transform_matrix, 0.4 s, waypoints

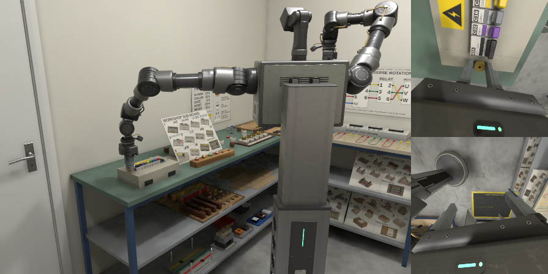R 418 -259 532, 0 0 -100, 90 -44 0, 110. L 173 785 90, 0 0 -100, -72 -69 0, 29. Base. Camera -1313 386 635, 97 1 -25, 1 -100 -1
right matrix: 0.436 0.900 -0.004 0.418 0.900 -0.436 0.000 -0.259 -0.001 -0.004 -1.000 0.532; gripper: 0.110
left matrix: 0.694 -0.720 0.001 0.173 -0.720 -0.694 -0.001 0.785 0.002 0.000 -1.000 0.090; gripper: 0.029
base: 0.000 0.000 0.000

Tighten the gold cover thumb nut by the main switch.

left matrix: 0.998 -0.069 0.000 0.173 -0.069 -0.998 -0.001 0.786 0.000 0.001 -1.000 0.112
base: 0.000 0.000 0.001
